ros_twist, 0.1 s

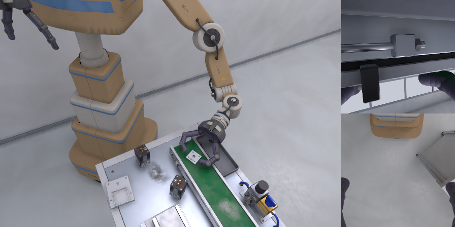R 283 24 1116, 0 0 -100, 0 100 0, 126, tips 0 -74 146, 0 74 147. L 375 550 869, 89 -39 -22, 40 92 1, 48, tips 0 33 130, 0 -32 131. Camera 720 560 1461, -64 -16 -75, -28 96 4

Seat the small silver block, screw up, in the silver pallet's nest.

right_twist: {linear: {x: 0.000, y: 0.000, z: 0.000}, angular: {x: 0.00, y: 0.00, z: 0.00}}
right_gripper: {position: 0.126}
right_thumb: {thumb_x: 0.000, thumb_y: 0.000, thumb_z: 0.000}
right_index: {index_x: 0.000, index_y: 0.000, index_z: 0.000}
left_twist: {linear: {x: 0.023, y: -0.004, z: 0.043}, angular: {x: 0.14, y: 0.33, z: 0.01}}
left_gripper: {position: 0.048}
left_thumb: {thumb_x: 0.000, thumb_y: 0.000, thumb_z: 0.000}
left_index: {index_x: 0.000, index_y: 0.000, index_z: 0.000}
